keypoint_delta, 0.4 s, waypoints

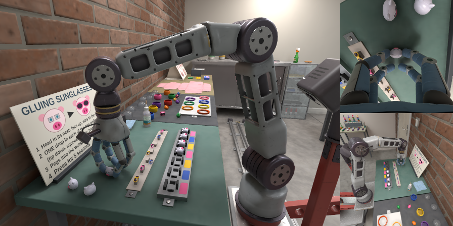R -146 315 468, 2 100 2, -88 0 48, 23, tips 18 -19 146, 18 19 146, -18 11 144, -18 -11 143. Camera 332, 0 32 95, 100 -1 0

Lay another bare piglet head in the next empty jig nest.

R495480524483502512502500485t500506498i500491497m500499500r500500500
